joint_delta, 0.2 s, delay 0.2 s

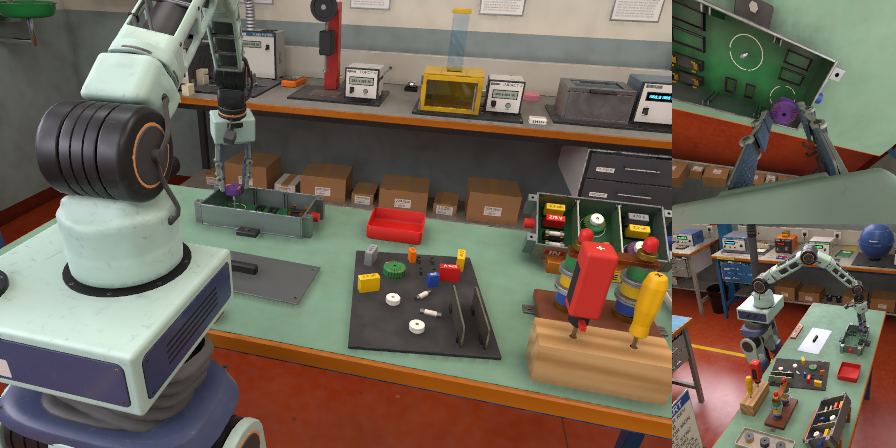R joints -2 52 14 82 -10 37 -18, 643 149 83, 16 12 -98, -58 82 1, 45. Torso joints 445. Base. Camera -426 -371 555, 87 20 -45, 24 -97 3

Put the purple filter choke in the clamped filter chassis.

R494518493505495469505489 B500500500
